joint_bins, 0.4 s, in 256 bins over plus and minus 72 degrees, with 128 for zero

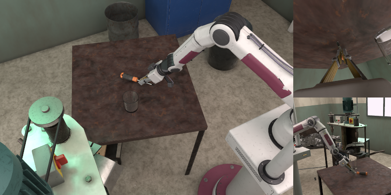R joints -25 61 91 -43 -12 -148, 655 341 34, 48 38 -79, -62 79 1, 5. Camera -163 711 1107, 53 -26 -81, -44 -90 -1

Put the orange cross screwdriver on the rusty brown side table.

128 129 128 125 127 130 0
